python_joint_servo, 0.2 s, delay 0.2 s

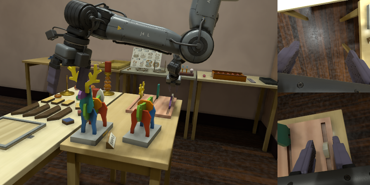R joints -16 58 -42 81 -12 -57 -25, 181 -584 83, 0 -59 -81, -100 -1 0, 36. L joints 1 4 11 105 58 -96 92, 424 400 284, 22 1 -98, -33 -94 -8, 94. Torso joints 738. Base. Camera 77 986 452, 21 -94 -25, -97 -23 6
right.servo_j([-0.272, 1.011, -0.735, 1.421, -0.211, -1.000, -0.436])
right.gripper.move(0.036)
left.servo_j([0.015, 0.065, 0.196, 1.826, 1.011, -1.684, 1.611])
left.gripper.move(0.094)
torso.move(0.738)
base.move(0.000, 0.000, 0.000)

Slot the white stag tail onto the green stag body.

right.servo_j([-0.262, 1.000, -0.744, 1.401, -0.202, -0.991, -0.446])
